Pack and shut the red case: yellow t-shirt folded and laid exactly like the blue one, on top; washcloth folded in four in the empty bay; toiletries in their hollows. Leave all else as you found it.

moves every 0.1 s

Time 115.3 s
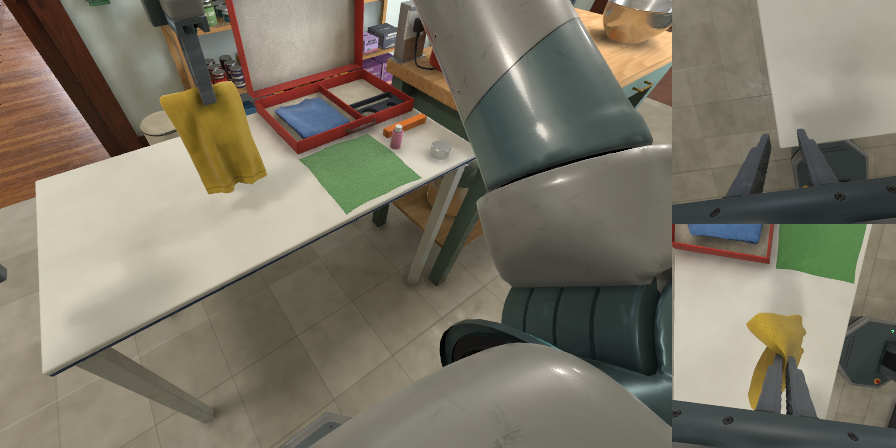C550 R440570389500600500555500417006e520497357 L370597307500600500583500555040e344528225

hold
hold
B501498500
B504492500
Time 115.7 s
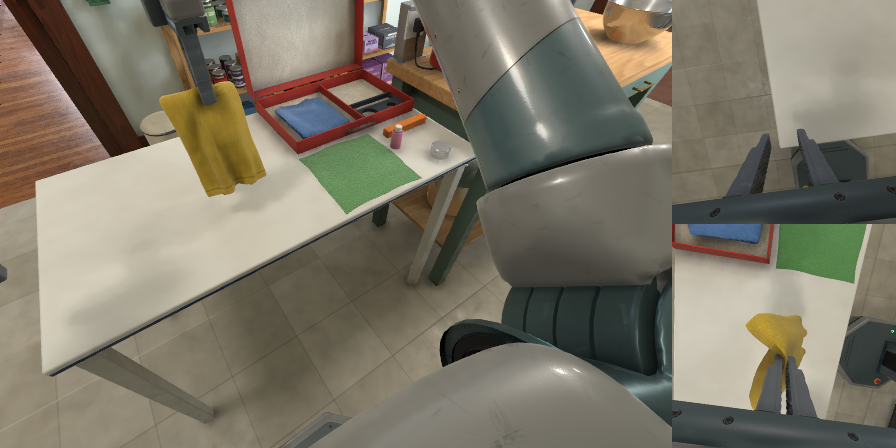C549 R440570389500600501555500417006e520497357 L370597307500600500583500555040e344528225

B509483500
B514474501
B519465501
B523458500
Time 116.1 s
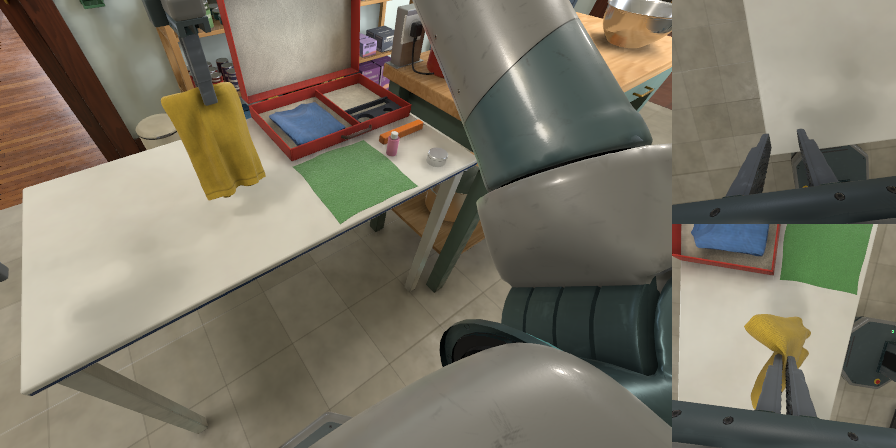C549 R440570390500600501555501417006e520497358 L370597307500600500583500555040e345528227

B526452500
B529447501
B531443501
B532441501
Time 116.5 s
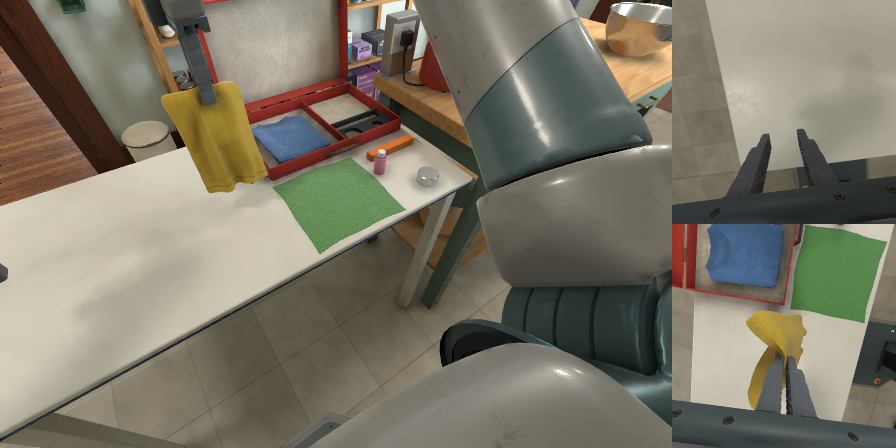C549 R440570389500600501555501417006e520497357 L370597307500600500583500555040e344528226

B532440501
B533440501
B532441500
B530444500
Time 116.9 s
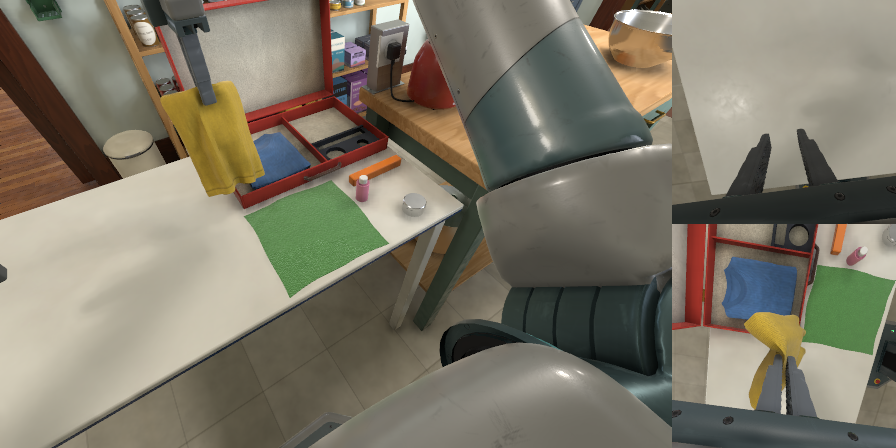C550 R440570389500600500555500417006e519497357 L370597307500600500583500555040e344528225

B527449501
B525455501
B521461500
B517469500
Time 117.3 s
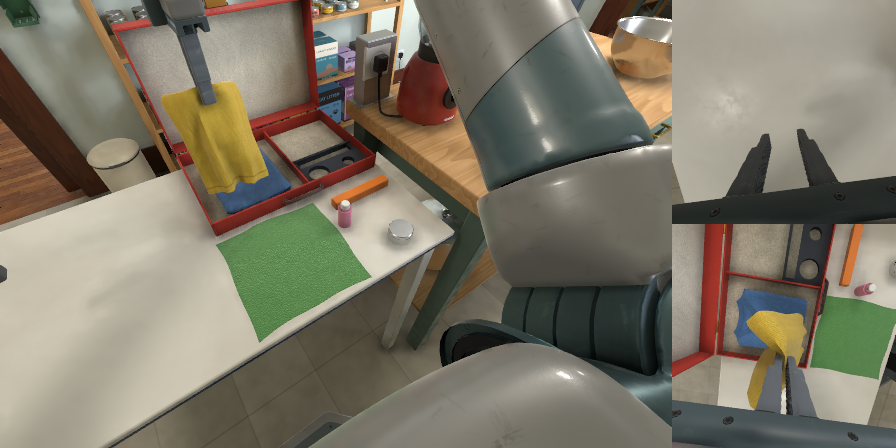C550 R440570389500600500555500417006e519497356 L370597306500600500583500555040e344528224

B512477500
B507486500
hold
hold
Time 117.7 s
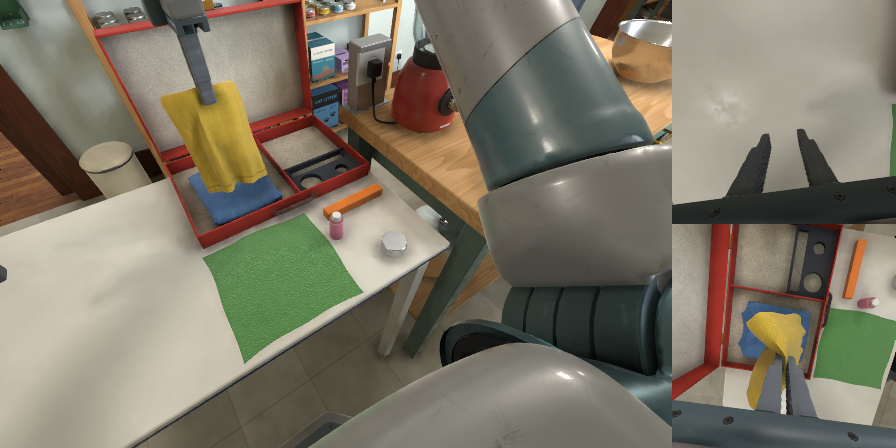C550 R440570389500600500555500417006e519497356 L370597306500600500583500555040e344528224

hold
hold
hold
hold
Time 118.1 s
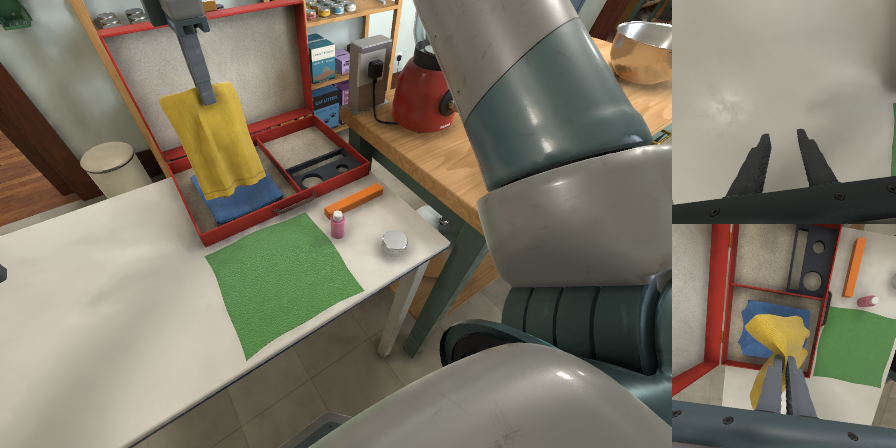C550 R440570389500600500555500417006e520497357 L370597307500600500583500555040e344528225

R502499500
hold
hold
hold
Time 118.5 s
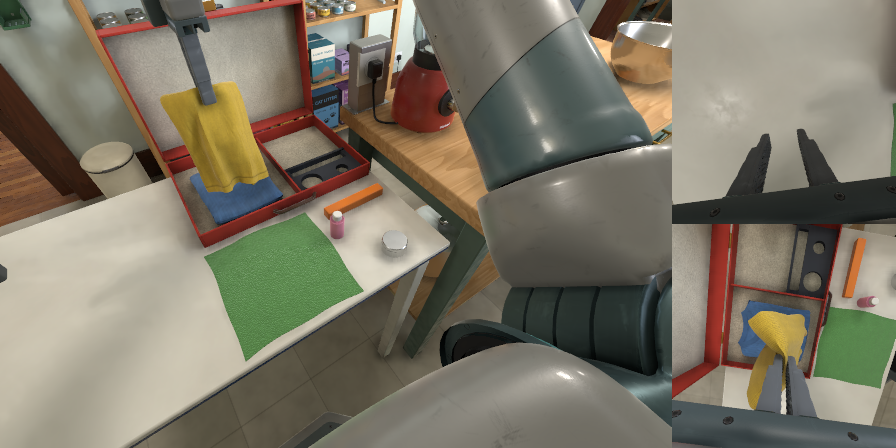C550 R440570389500600500555500417006e519497357 L370597307500600500583500555040e344528225

hold
hold
hold
hold
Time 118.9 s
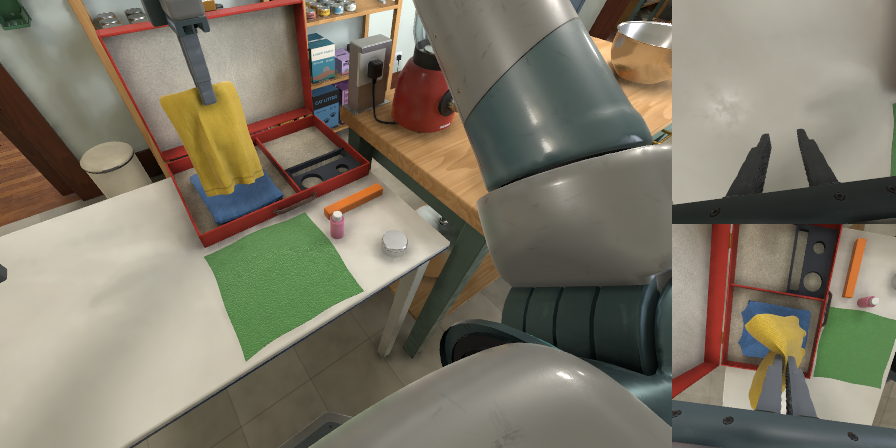C550 R440570389500600500555500417006e519497357 L370597307500600500583500555040e344528225

hold
hold
hold
hold
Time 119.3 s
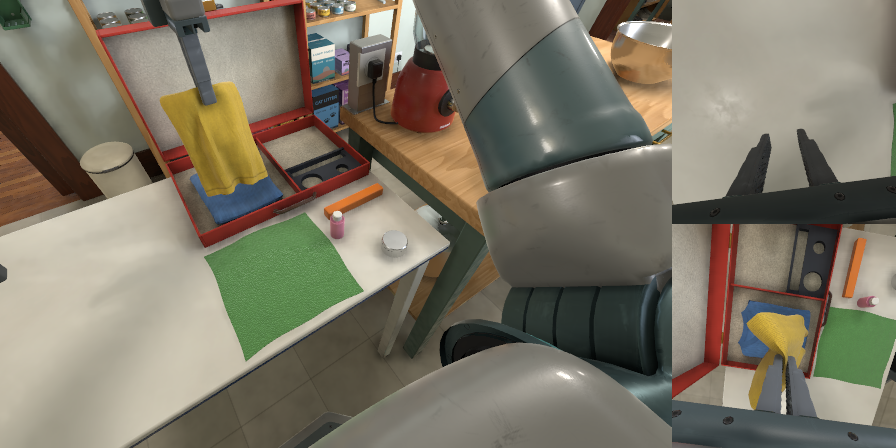C550 R440570389500600500555500417006e519497357 L370597307500600500583500555040e344528225

hold
hold
hold
hold
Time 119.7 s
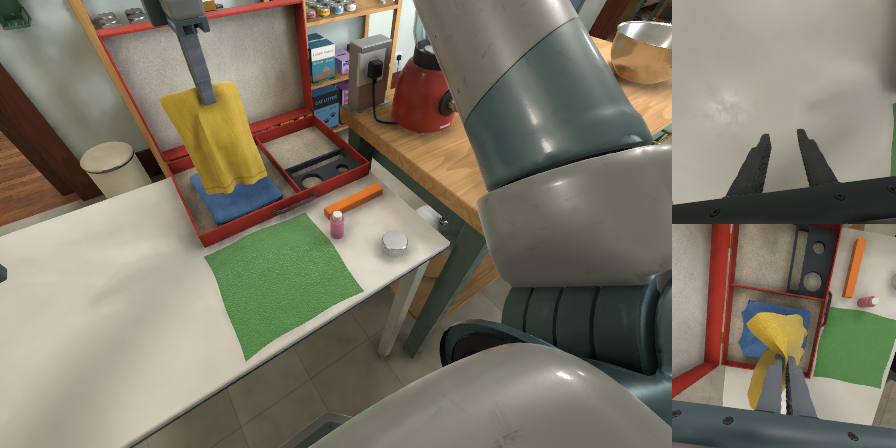C550 R440570389500600500555500417006e519497357 L370597307500600500583500555040e344528225

hold
hold
hold
hold
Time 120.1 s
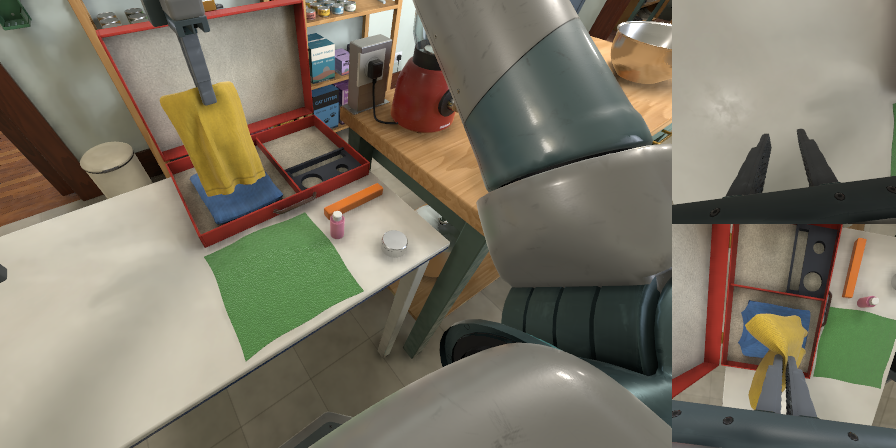C550 R440570389500600500555500417006e519497357 L370597307500600500583500555040e344528225

hold
hold
hold
hold
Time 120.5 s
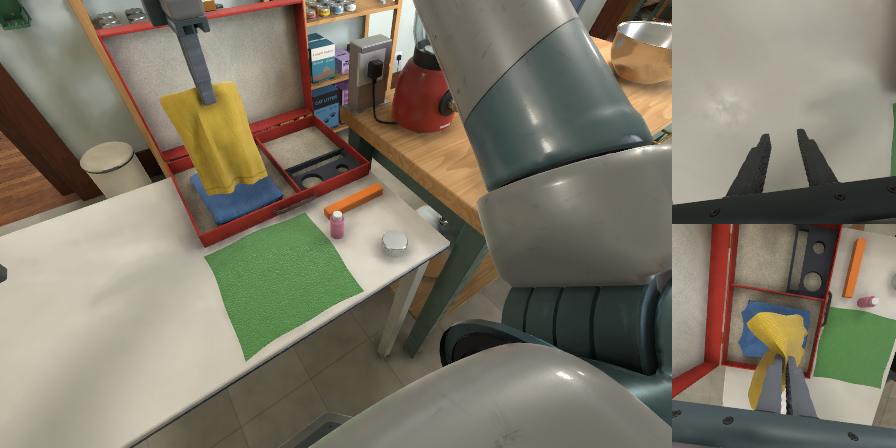C550 R440570389500600500555500417006e519497357 L370597307500600500583500555040e344528225

hold
hold
hold
hold
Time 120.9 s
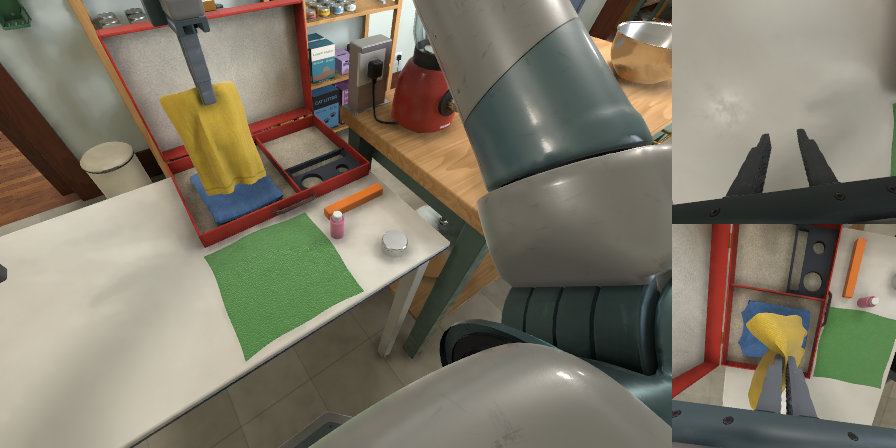C550 R440570389500600500555500417006e519497357 L370597307500600500583500555040e344528225

hold
hold
hold
hold
hold
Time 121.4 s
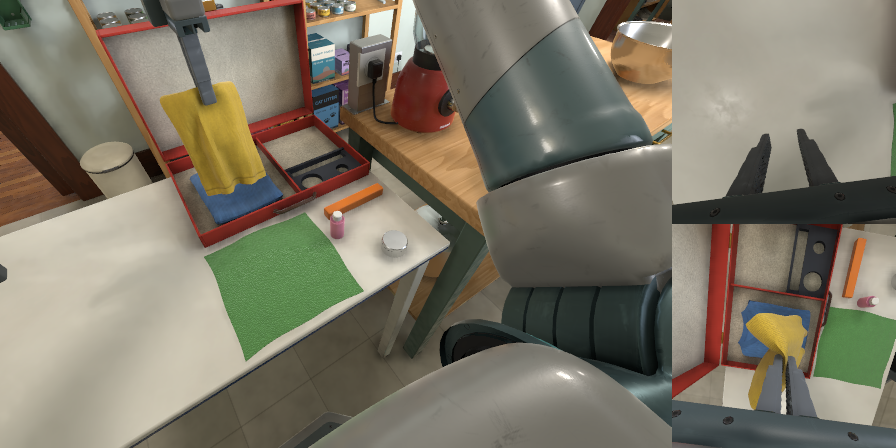C550 R440570389500600500555500417006e519497357 L370597307500600500583500555040e344528225

R499501503504500503500
R496503507508500506500
R494504511511500508500
R493505512513501509500
